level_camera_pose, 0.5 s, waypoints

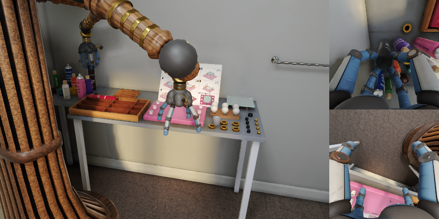R 75 558 1108, 0 100 0, -84 0 55, 195, tips 0 -110 179, 109 0 179, 0 109 179, -109 0 179. L -550 472 1855, 0 100 0, 53 0 -85, 38, tips 0 36 178, 36 -1 177, 0 -21 178, -21 0 178. Base. Camera 653, 1 40 92, 100 -2 0
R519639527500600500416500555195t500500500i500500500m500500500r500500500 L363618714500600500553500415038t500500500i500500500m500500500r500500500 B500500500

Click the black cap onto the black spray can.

L362622714500600500553500415023t500482492i475501489m500526485r525500485
